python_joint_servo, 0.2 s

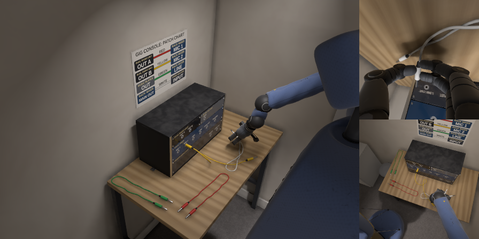R joints 94 63 -124 118 -46 -43 40, 730 -438 811, 53 -16 -83, -1 98 -20, 5, tips 0 -17 159, 15 9 160, -15 12 160. Torso joints 721. Base. Camera -123 598 1861, 66 -48 -58, -59 -81 1
arm.servo_j([1.646, 1.093, -2.165, 2.056, -0.805, -0.743, 0.696])
arm.gripper.move(0.005)
arm.move_thumb(0.000, -0.017, 0.159)
arm.move_index(0.015, 0.009, 0.160)
arm.move_middle(-0.015, 0.012, 0.160)
torso.move(0.721)
base.move(0.000, 0.000, 0.000)

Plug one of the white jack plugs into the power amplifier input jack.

arm.servo_j([1.611, 1.022, -2.024, 1.977, -1.001, -0.453, 0.641])
arm.gripper.move(0.000)
arm.move_thumb(0.000, -0.007, 0.153)
arm.move_index(0.015, 0.003, 0.156)
arm.move_middle(-0.015, 0.003, 0.156)
torso.move(0.720)
